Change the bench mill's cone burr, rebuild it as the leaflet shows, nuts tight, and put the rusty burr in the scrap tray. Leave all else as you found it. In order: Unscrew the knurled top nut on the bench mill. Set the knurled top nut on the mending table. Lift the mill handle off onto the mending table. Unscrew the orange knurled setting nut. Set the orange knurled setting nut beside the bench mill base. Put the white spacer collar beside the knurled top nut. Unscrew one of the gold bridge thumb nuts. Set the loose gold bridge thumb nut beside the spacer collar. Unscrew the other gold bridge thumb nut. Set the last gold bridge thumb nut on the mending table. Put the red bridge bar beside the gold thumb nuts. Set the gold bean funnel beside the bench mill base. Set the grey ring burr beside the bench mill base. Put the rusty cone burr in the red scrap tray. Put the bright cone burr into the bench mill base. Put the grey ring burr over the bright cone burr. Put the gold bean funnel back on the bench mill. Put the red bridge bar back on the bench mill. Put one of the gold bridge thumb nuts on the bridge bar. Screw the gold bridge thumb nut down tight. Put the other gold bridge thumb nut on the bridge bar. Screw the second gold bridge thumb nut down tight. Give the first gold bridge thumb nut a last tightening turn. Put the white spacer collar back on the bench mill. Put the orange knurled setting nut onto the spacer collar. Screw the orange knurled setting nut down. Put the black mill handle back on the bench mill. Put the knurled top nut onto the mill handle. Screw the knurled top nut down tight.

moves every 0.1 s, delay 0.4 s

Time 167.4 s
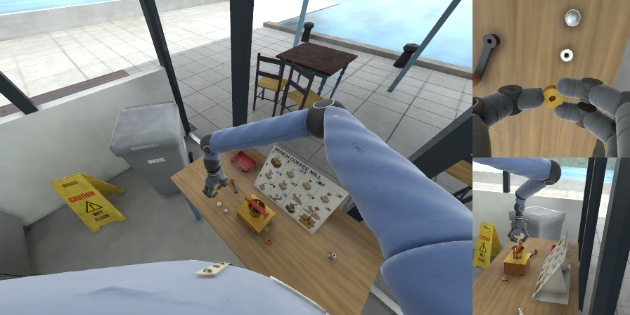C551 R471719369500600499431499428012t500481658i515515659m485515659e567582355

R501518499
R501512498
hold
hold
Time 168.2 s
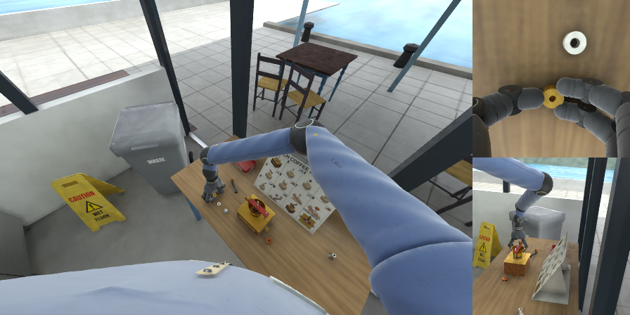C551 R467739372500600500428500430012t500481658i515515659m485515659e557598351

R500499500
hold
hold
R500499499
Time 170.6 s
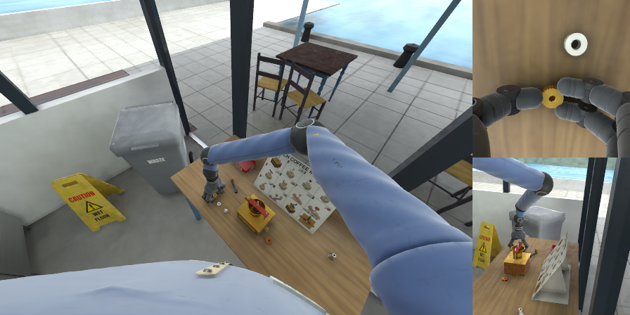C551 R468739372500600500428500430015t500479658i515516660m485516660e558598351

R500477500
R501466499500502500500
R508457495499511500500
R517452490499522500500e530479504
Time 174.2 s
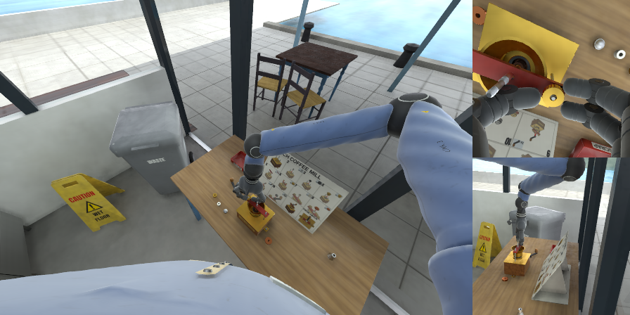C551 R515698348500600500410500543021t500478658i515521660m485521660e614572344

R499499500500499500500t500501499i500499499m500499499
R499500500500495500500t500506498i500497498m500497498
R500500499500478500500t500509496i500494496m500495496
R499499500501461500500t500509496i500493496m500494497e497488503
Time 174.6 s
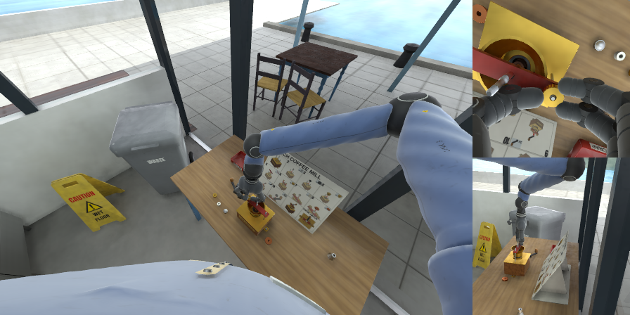C551 R515698348500600500409500541015t500479658i515516660m485516660e614572344

R499498500501451500500t500509496i500492496m500493497
R498498500501449500500
R498498500500449500500m500492497e495484504
R498498500500450500500
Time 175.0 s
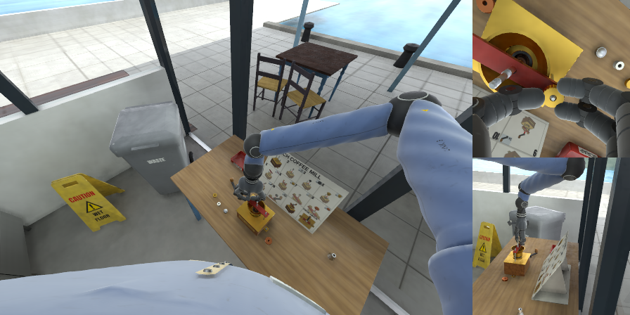C551 R515699348500600500402500521011t500481657i515516660m485515659e614571344

R498499500501450500500e492484504
R498499500501449500500
R498499499501449500500e492483504
R498499499501449500500
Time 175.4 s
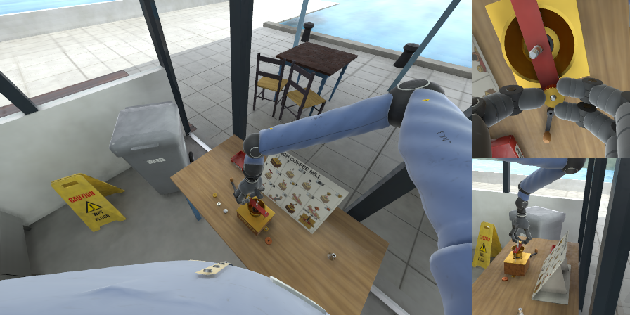C551 R515698348500600500413500450011t500482658i515515660m485514660e611564346

R498499499500449500500
R498499499500460500500e492487504
R498499499500480500500
hold
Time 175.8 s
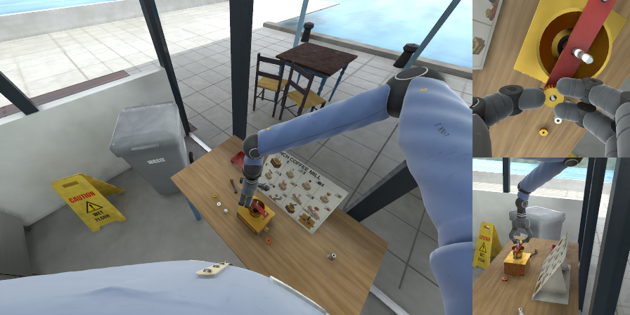C551 R515699348500600500469500405011t500482658i515515659m485514660e607558348

R499499499
hold
Rt500504498i500496498m500496498
R499499500501501500500t500501500i500499500m500499500
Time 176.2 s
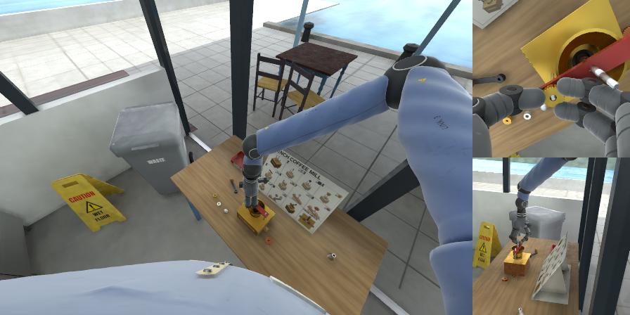C551 R515699348500600500515500401011t500482658i515515659m485514660e603552350

Rt500499500i500501500m500501500
R499499500500502500500t500497500i500503500m500503500
R499499500500511500500t500496500i500504500m500504500
R499500499500526500500t500494501i500507500m500508500
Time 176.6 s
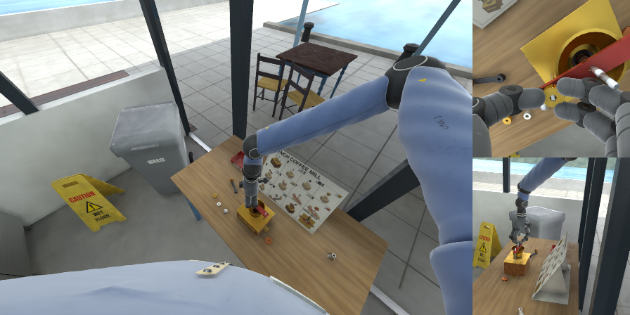C551 R515699348500600500514500401011t500481658i515515660m485514660e604552350

R499500499499537500500t500496500i500506500m500508500e508515496
R500499499499542499500t500498500m500505500
R500498499499542499500i500501500m500501500
R499498499500542500500e509514495
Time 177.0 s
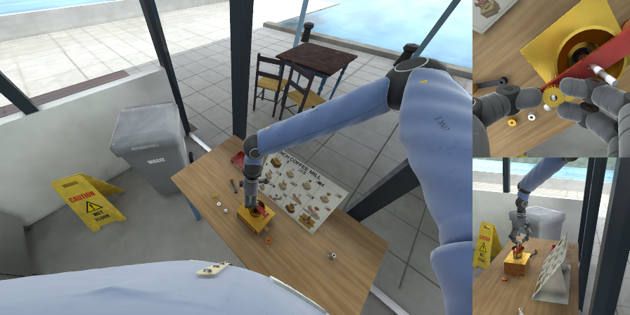C551 R515699349500600500503500400019t500478658i515519660m485518660e605553349

R502500495500533500500
R509499489500517500500
R505500481
R492499475
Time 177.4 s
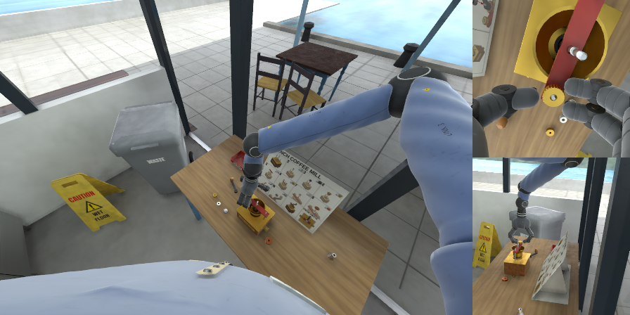C551 R515698348500600500446500416027t500475658i515524660m485524660e608558348

R486499484
R493499505e494496503
R497499521e496493502
R490498525e492498503
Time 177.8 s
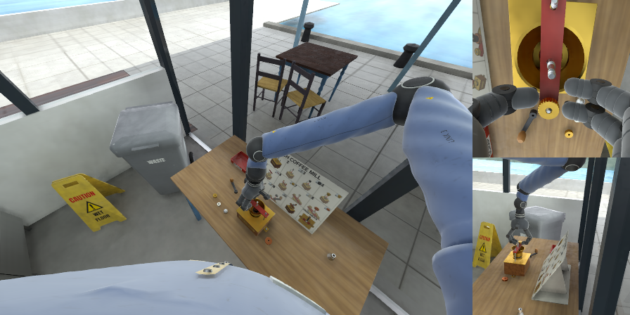C551 R517699343499600500428499431027t500475658i515524660m485524660e612562346

R478498516t500502500
R471499503
R481500501t500504499
R504499508
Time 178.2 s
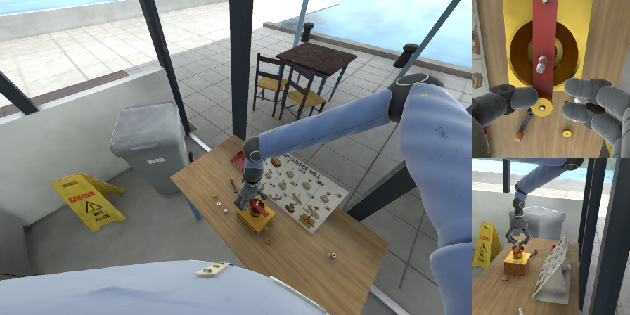C551 R515698345500600500428500431029t500473659i515524660m485524660e609561348

R525498506t500503499
R533498488t500500499e531496487
R521499473t500499500e518497492
R497499469e499503500
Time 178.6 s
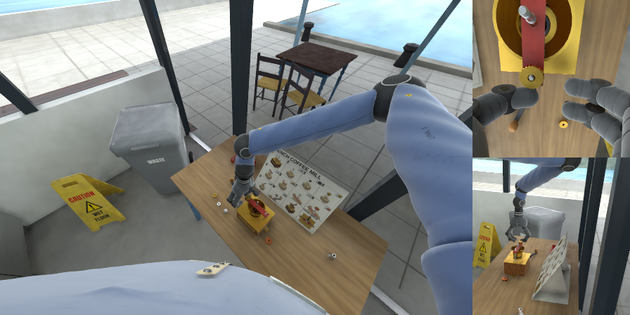C551 R508699348500600500428500430027t500475659i515524660m485524660e602563349

R486500482e489505504
R491498506e497501501
R496500520
R490498525500500500500
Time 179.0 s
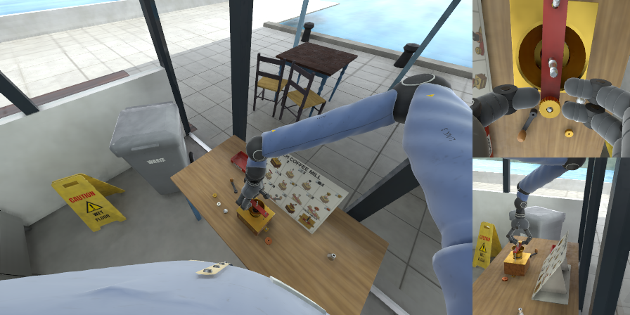C551 R517698343499600500428500430026t500475658i515524660m485524660e611560346

R479499516
R471499504t500503499
R480499501t500504499
R503499508
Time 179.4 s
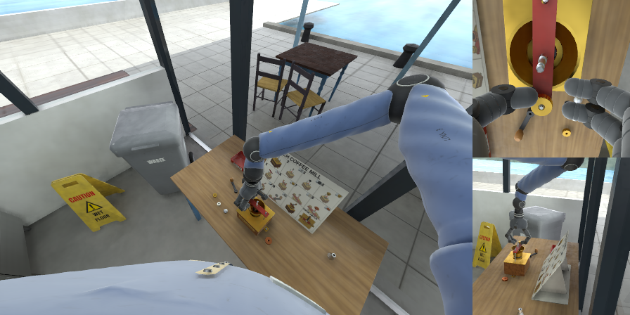C551 R515698345499600500428500431029t500473659i515524660m485524660e610562347

R525498506t500503499e525494491
R533498488t500500499e531494488
R520499473t500499500
R497500469
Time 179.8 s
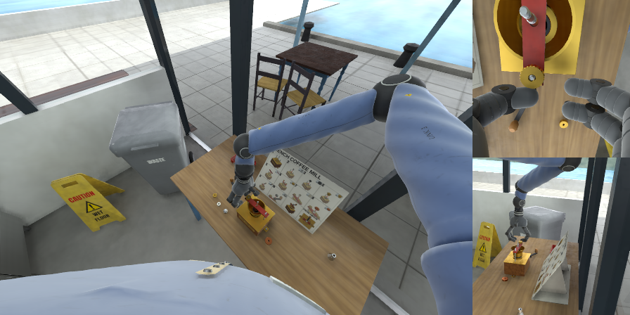C551 R508698348500600500428500430027t500475659i515524660m485524660e602563349

R486499483
R491499505
R497499520
R490499525
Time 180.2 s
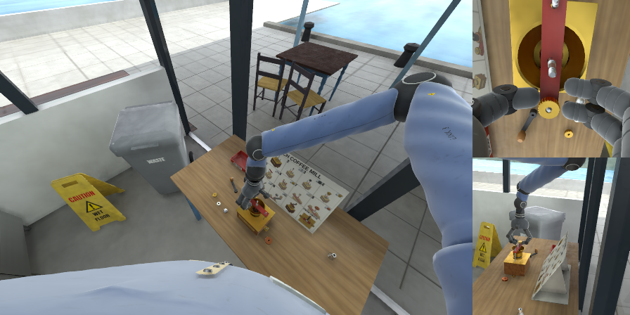C551 R517697343499600500428500430026t500475658i515524660m485524660e611560346

R479499517
R471499504t500503499e475502509
R480499501e484499506
R503499508t500505499
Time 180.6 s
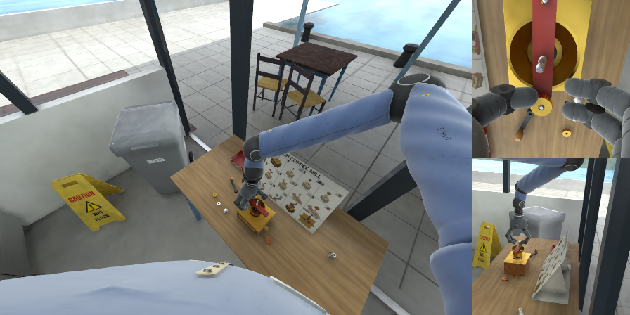C551 R515697345500600500428500431029t500473659i515524660m485524660e610561347

R521499509t500503499
R523498499t500501500
R514499491t500499500
R505499493
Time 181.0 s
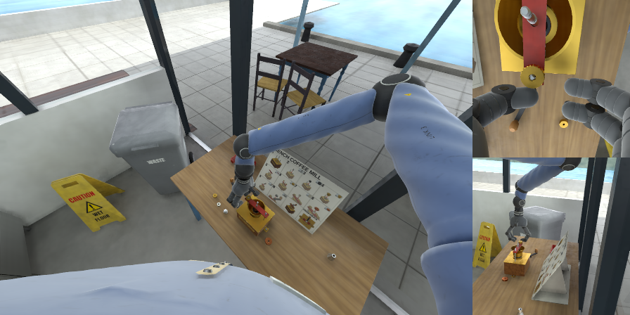C551 R508699348500600500428500430027t500475659i515524660m485524660e602562350

hold
hold
hold
hold
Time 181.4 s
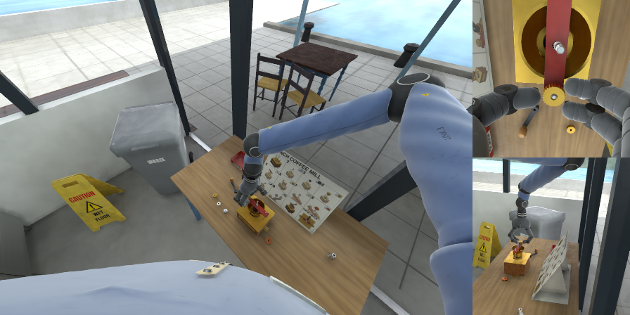C551 R515698348499600500428500430026t500476658i515524660m485524660e609561347

R501499499
hold
hold
hold
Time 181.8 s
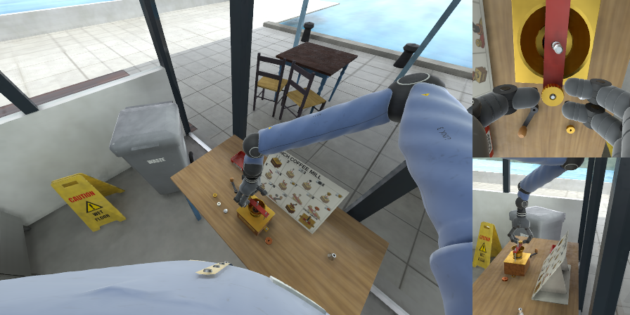C551 R515698348500600500428500430026t500475658i515524660m485524660e610561347

R504499492
R509499485
R500499477
R487499476
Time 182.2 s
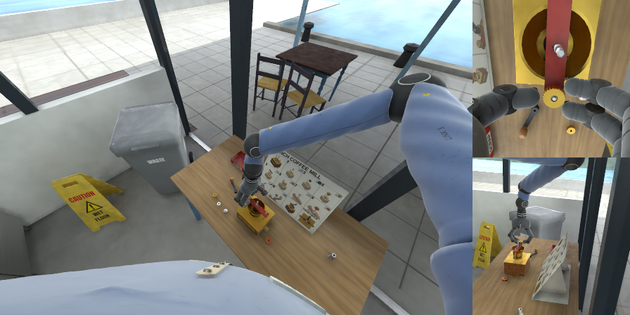C551 R515698348500600500428500430026t500475658i515524660m485524660e610561347

R488499493e490501504
R497499515e498495501
R495499524
R484499522
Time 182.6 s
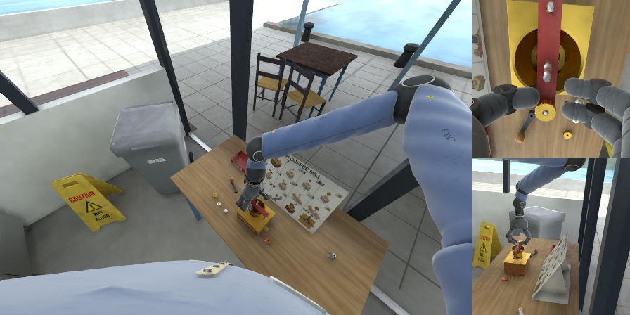C551 R516698341499600500428500430026t500475658i515524660m485524660e612562346

R474499510
R473499500
R492498504t500504499
R515498509
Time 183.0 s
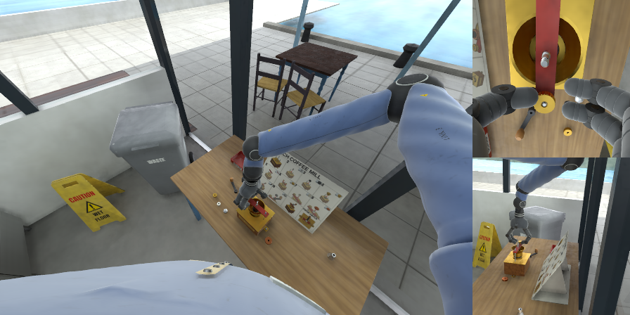C551 R514698346500600500428500431029t500473659i515524660m485524660e609561348

R530498498e529494489
R529499479
R510499470t500499500
R490499473
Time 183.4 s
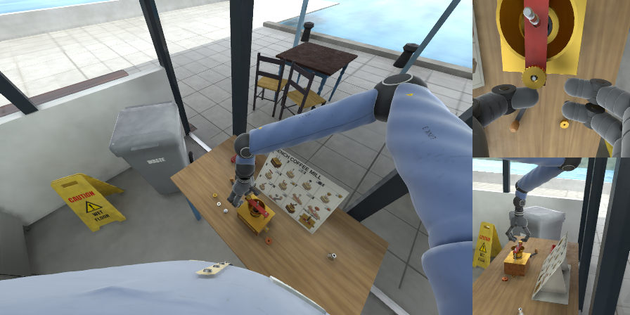C551 R509698349500600500428500430027t500475659i515524660m485524660e603562349

R486499493
R495499515
R495499524
R485499523e488498505
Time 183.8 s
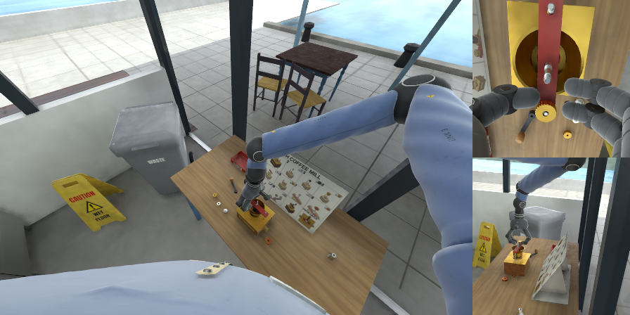C551 R516698342499600500428500430026t500475659i515524660m485524660e611561346

R475499510t500503499e478499509
R473498501
R491499504t500505499
R514498510t500505498
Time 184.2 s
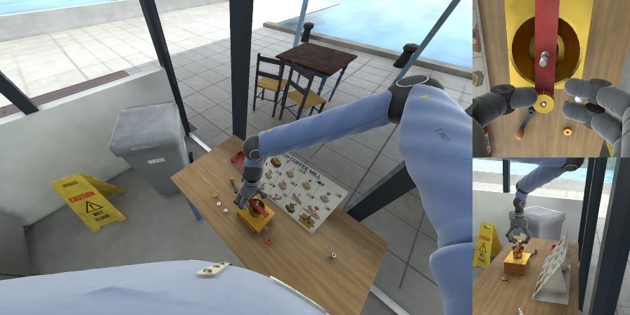C551 R514698346500600500428500431029t500472659i515524660m485524660e609562347

R531498498
R530499479t500499500
R510500469e510503495
R490499473e493503503
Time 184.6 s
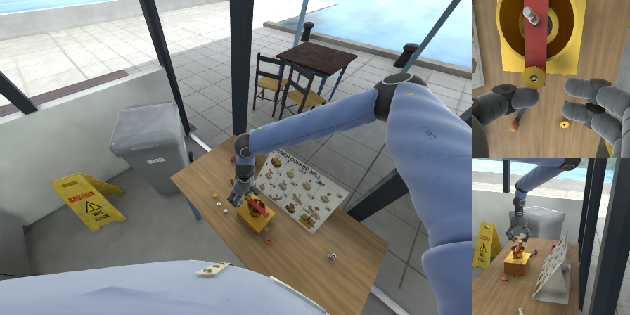C551 R509698349500600500428500430026t500475659i515524660m485524660e603562349

R486499494e491502504
R495499515e500499500
R495499524e498497501
R485498523
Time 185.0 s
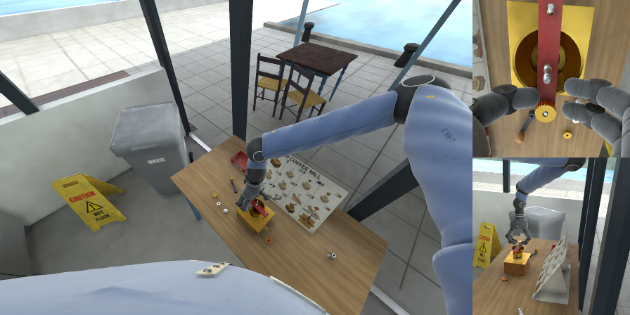C551 R516698342499600500428500430026t500475658i515524660m485524660e611561346

R475499510
R473499500t500503499
R491499504t500505499
R514498509
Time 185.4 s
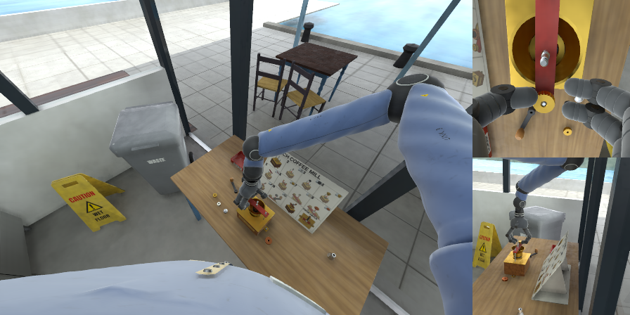C551 R514698347500600500428500431029t500472659i515524660m485524660e609561347

R529498495
R527499477t500499500e528498489
R511500483t500499500e511500495
R493499501e494501502
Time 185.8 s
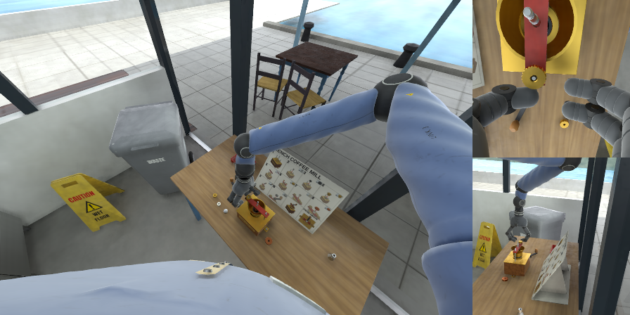C551 R509698349500600500428500430026t500475659i515524660m485524660e603562349

R480499511e483500507
R478500511e482502507
R476499504
R479499497
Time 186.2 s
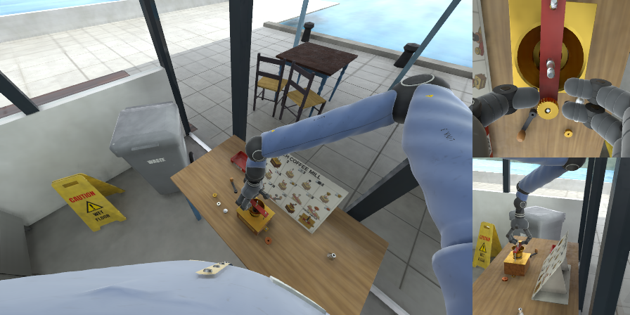C551 R516698345499600500428500430026t500475659i515524660m485524660e611562346

R498498502t500504498
R518498510
R524498505
R516499494
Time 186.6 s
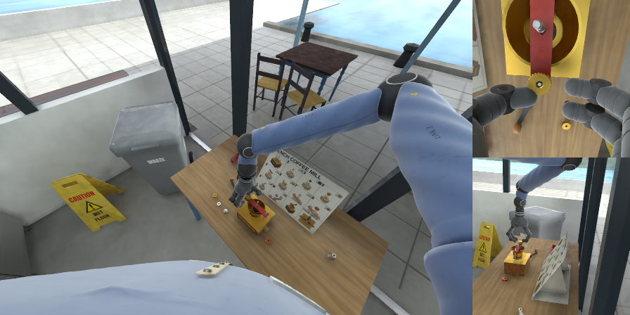C551 R509698348500600500428500430029t500472660i515524660m485524660e604562349

R507500492t500499501
hold
R498499499
hold
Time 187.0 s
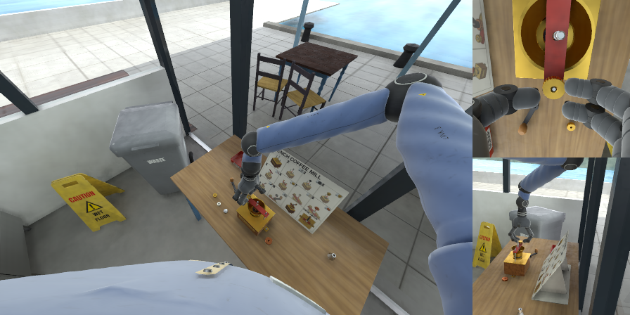C551 R514698350500600500428500430025t500476658i515524660m485524660e608561348

R500499498
R506499493
R509499485e510497496
R499499477
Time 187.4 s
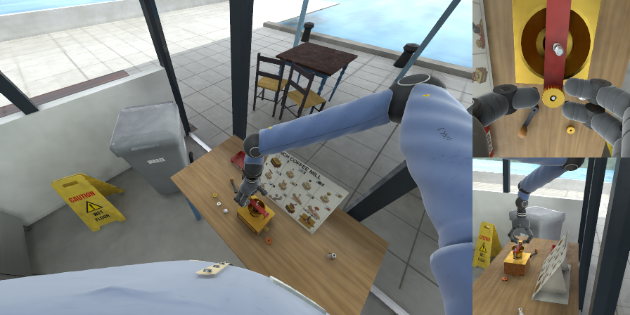C551 R515698348500600500428500430026t500475659i515524660m485524660e610561347

R487499476
R488498494
R496499515
R495499524
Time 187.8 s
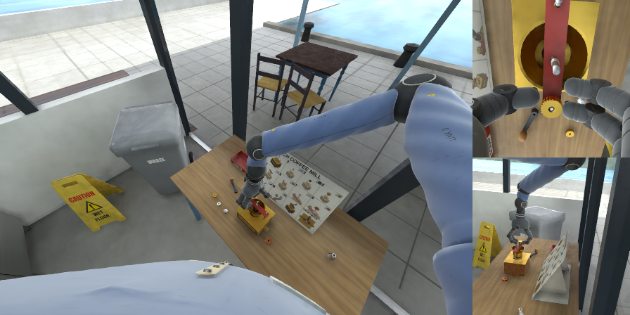C551 R518698344500600500428500430026t500475659i515524660m485524660e612561346

R484499522
R474499510t500502499
R473499500
R492498504t500504498e495497502
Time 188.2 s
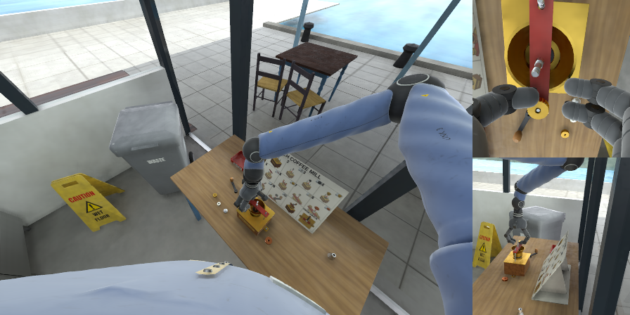C551 R515698344500600500428500431028t500474659i515524660m485524660e610561347

R515498509t500505498
R531498498t500502499
R530500479t500500501
R510499470t500499501
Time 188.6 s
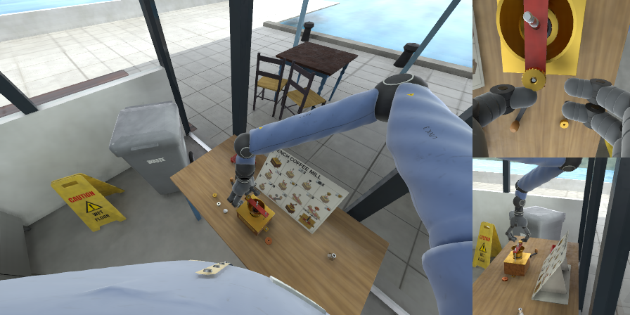C551 R507698347500600500428500430028t500473659i515524660m485524660e603562349

R490499473
R486499493
R495499515e497497501
R495499524e497493502
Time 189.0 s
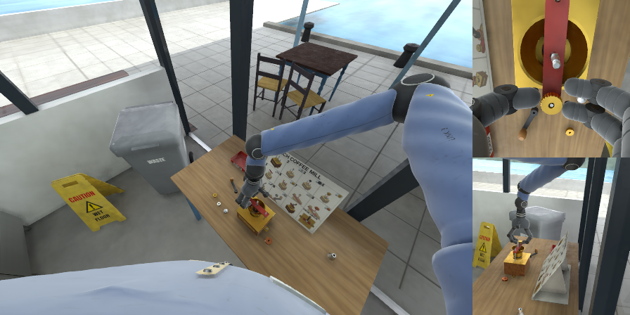C551 R518698345500600500428500430026t500476658i515524660m485524660e611561346

R485498524e488497505
R474499510t500502499
R473499501
R491499504t500504498
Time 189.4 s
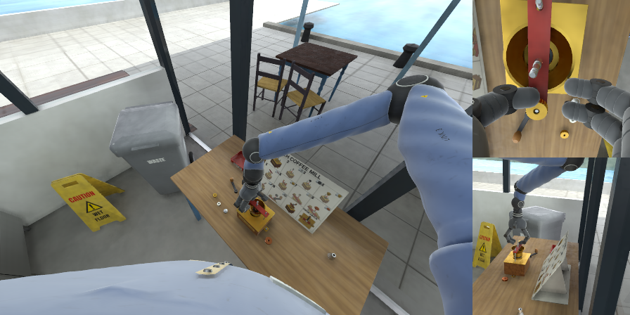C551 R516698344500600500428500431028t500474659i515524660m485524660e610562347

R514498509t500505498
R529498495t500502499
R528499477t500499500e527497489
R511499483e511500495
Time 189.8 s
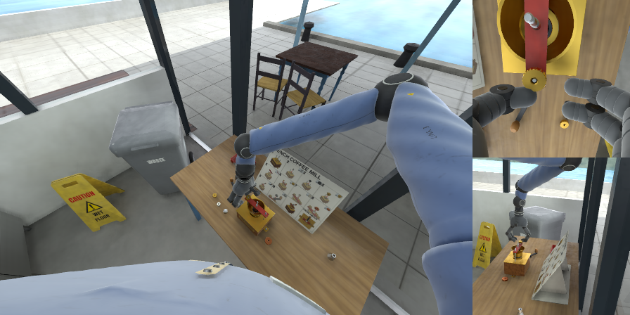C551 R507698347500600500428500430029t500473659i515524660m485524660e602562349

R492499502e496501502
R480500511e486503506
R478500511e482502507
R476499503t500502500
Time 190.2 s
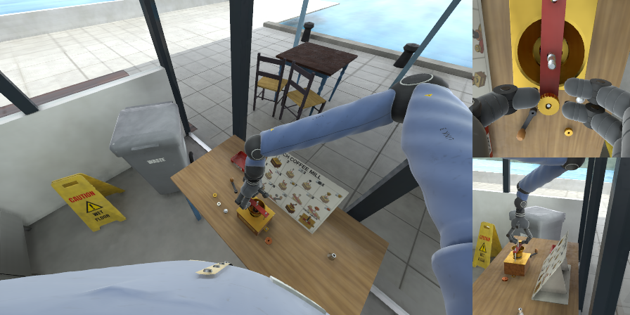C551 R517698344500600500428500430026t500475658i515524660m485524660e610561346

R479498497
R498498502t500504499
R519499509t500504499
R529499495
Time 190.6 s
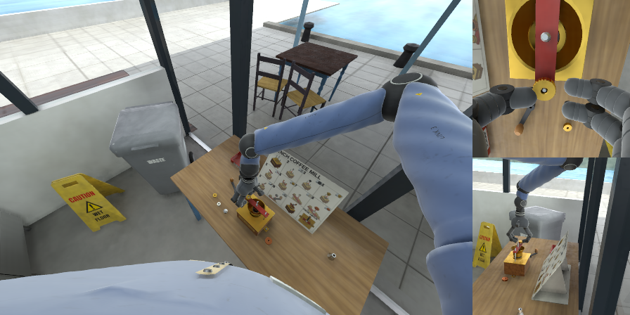C551 R511698348500600500428500430029t500472659i515524660m485524660e606561348

R524499477t500501500
R508499483t500499500e510499496
R492499502
R481499512
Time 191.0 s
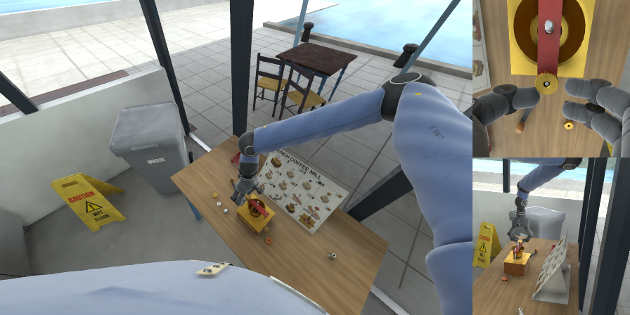C551 R513698350500600500428500430026t500476658i515524660m485524660e606561348

R478500511
R476499503
R479499497
R498498502t500503499
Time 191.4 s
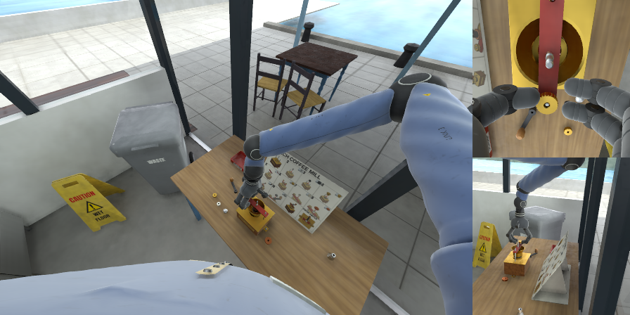C551 R514698346500600500428500430027t500475659i515524660m485524660e609561347

R518499510
R524499505e524495491
R517499494e515495494
R507498492t500499500e507497497
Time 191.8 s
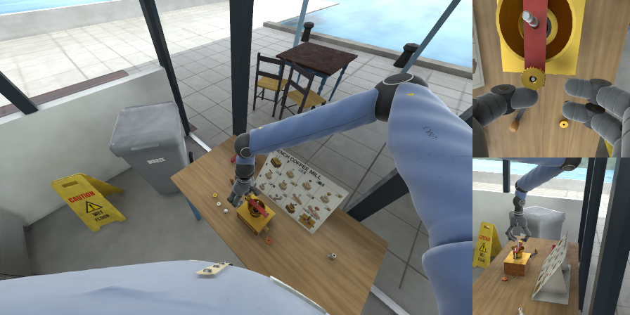C551 R507698347500600500428500430028t500474659i515524660m485524660e603562349

R500499496e505503498
Re501502499
hold
R499499499500503500500
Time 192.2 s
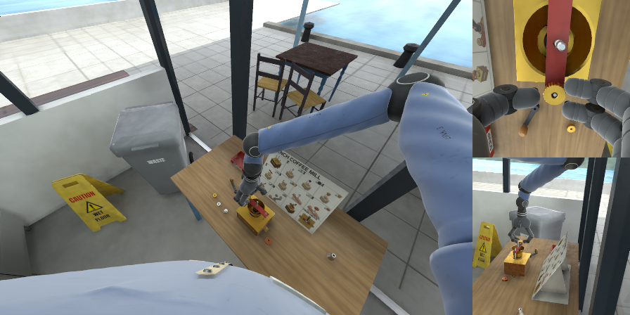C551 R515698349500600500428500430026t500476658i515524660m485524660e609560347

R500500499500520500500
R500499499500539500500
R500499499499549500500e509517494
R499499499499551500500
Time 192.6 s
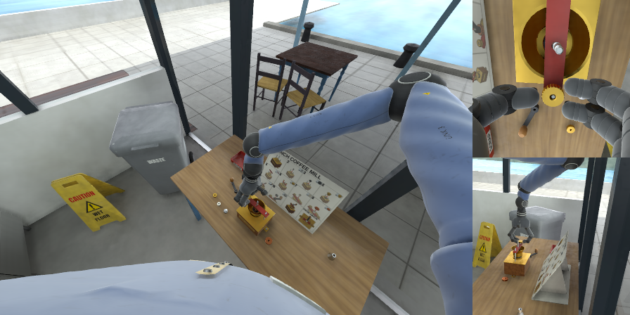C551 R515697348500600500428500431027t500475658i515524660m485524660e610560347

R498499498500551499500e506515496
R498500498500551499500
R499499499500541500500e504511496
R499499499500522500500
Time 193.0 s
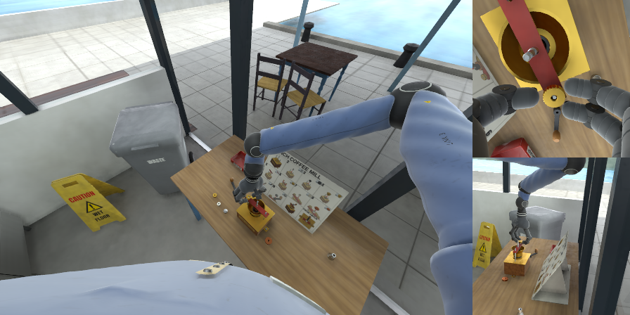C551 R516698348499600500402499479027t500475658i515524660m485524660e612565345

R499498499500507500500
R499499499
hold
Rt500505500i500495500m500495500
